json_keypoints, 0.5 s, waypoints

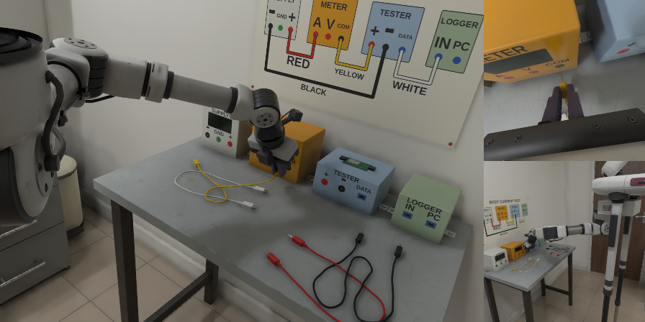R 874 162 51, 49 9 -87, 17 -99 0, 11. Base. Camera 202 -355 500, 64 62 -46, 72 -68 9
{"arm": {"points": [815.2, 151.3, 155.3, 871.8, 176.9, 51.5, 877.0, 146.7, 51.4]}, "base": [0.0, 0.0, 0.000]}

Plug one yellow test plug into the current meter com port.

{"arm": {"points": [823.7, 151.4, 156.7, 881.2, 172.3, 53.0, 884.9, 152.6, 53.0]}}
